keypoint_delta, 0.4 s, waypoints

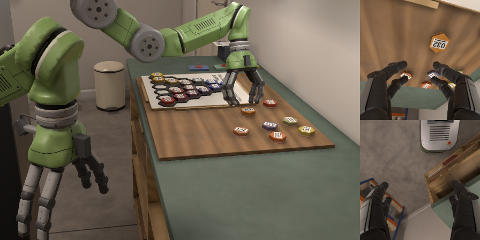R -175 407 579, 0 100 0, 45 0 89, 126, tips 18 -74 147, 18 74 147, -18 74 147, -18 -74 147. L 204 473 1236, 11 94 -32, 94 1 35, 52, tips 18 34 147, 18 -35 146, -18 -34 147, -18 34 147. Base. Camera 554, 1 40 92, 100 -2 0

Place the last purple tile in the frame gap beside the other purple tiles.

R500500500500500500500500500 L581519439486500475469500514t500500500i500500500m500500500r500500500 B500500500
